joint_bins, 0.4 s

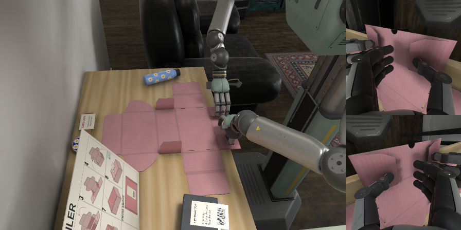R joints 34 50 -86 112 -34 -19 34, 300 -59 42, 0 56 -83, 1 83 56, 38, tips 0 -28 144, 23 28 146, 0 28 146, -23 28 146. L joints 34 49 -86 112 -34 -20 33, 297 54 41, 0 -56 -83, 0 83 -56, 37, tips 0 27 144, 23 -28 147, 0 -28 147, -23 -28 147. Torso joints 873. Base. Camera 618 734 852, -10 -69 -72, -99 11 3

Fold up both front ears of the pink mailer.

131 135 131 139 123 127 134 80 128 127 128 128 128 128 128 128 128 128 128 128 131 135 130 138 123 127 133 83 128 129 128 128 128 128 128 128 128 128 128 128 128 128 128 128
